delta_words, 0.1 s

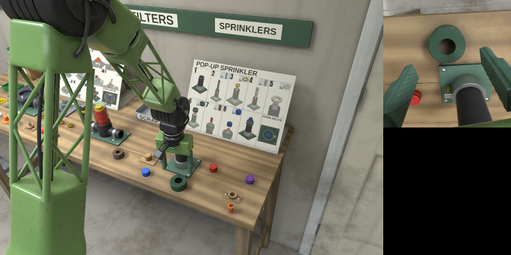R -89 717 725, 0 100 0, -96 0 27, 80. Base. Camera 799, -4 60 80, 100 6 0

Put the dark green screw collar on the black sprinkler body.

R left 1 down 22 near 4 ccw 4 B500500500
